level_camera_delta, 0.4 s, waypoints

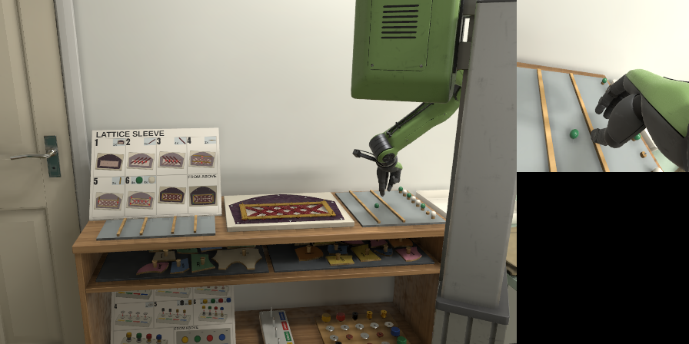R 419 472 1452, 4 98 19, 55 -18 82, 24, tips 15 27 125, 24 66 125, 7 67 125, -10 40 66. Base. Camera 548, 0 27 96, 100 0 0

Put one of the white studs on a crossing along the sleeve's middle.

R523506447482476498501t500500500i500500500m500500500r500500500 B500500500
